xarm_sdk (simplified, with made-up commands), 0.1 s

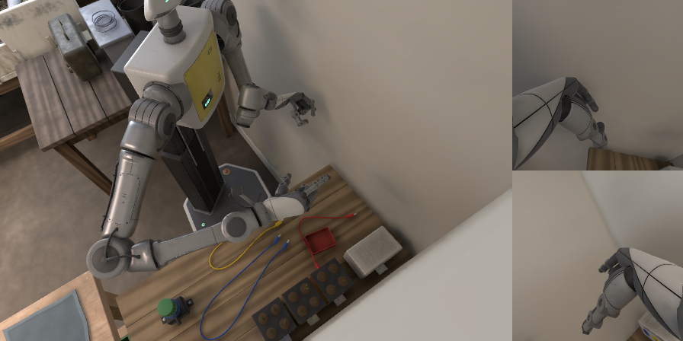R 521 -254 1282, 20 94 -28, 91 -8 40, 71, tips 9 -10 133, 17 108 136, 7 47 82, -11 43 72. L 464 55 1145, 77 -28 -57, -34 -94 0, 13, tips 16 -30 122, 18 -71 123, 7 -47 80, -11 -43 71. Base. Camera 580 -657 2023, -23 45 -86, 94 32 -9
right.set_servo_cartesian([521.1, -254.2, 1281.9, 124.7, -61.0, 136.7])
right.set_gripper_position(583)
right.move_thumb(8.7, -10.1, 133.0)
right.move_index(16.9, 107.6, 135.7)
right.move_middle(6.7, 46.9, 82.0)
right.move_ring(-10.7, 43.4, 72.4)
left.set_servo_cartesian([464.4, 55.3, 1144.7, -179.9, -55.0, -20.2])
left.set_gripper_position(107)
left.move_thumb(16.3, -29.9, 122.1)
left.move_index(17.7, -71.3, 123.3)
left.move_middle(7.1, -47.0, 80.0)
left.move_ring(-10.9, -43.5, 71.0)
base.move(0.0, 0.0, 0.0)

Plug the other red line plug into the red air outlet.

right.set_servo_cartesian([529.1, -249.8, 1271.2, 128.5, -60.3, 130.4])
right.set_gripper_position(527)
right.move_thumb(9.7, -2.1, 134.0)
right.move_index(15.9, 104.6, 135.7)
right.move_middle(6.8, 46.9, 80.0)
right.move_ring(-11.1, 43.8, 71.9)
left.set_servo_cartesian([464.3, 55.3, 1144.8, -179.9, -55.0, -20.2])
left.set_gripper_position(104)
left.move_thumb(16.4, -29.8, 122.1)
left.move_index(17.7, -70.6, 122.9)
left.move_middle(7.0, -47.1, 80.2)
left.move_ring(-10.9, -43.5, 71.1)
